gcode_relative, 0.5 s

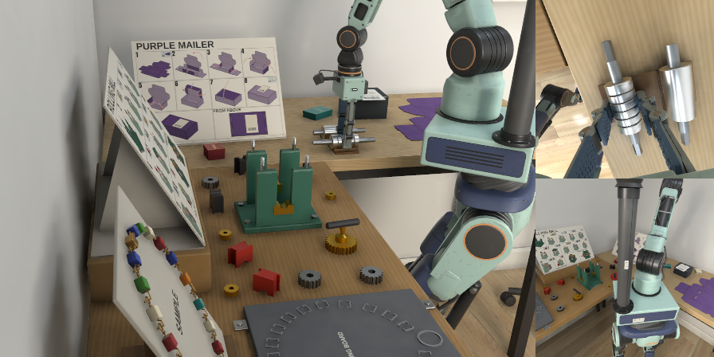R 365 -135 36, 0 0 -100, 60 -80 0, 38. Base. Camera -116 1446 633, 37 -83 -41, -91 -42 3

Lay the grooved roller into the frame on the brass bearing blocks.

G91 G1 X-0.5 Y43.0 Z60.8 A0.2 B0.0 C-9.5 S0.3
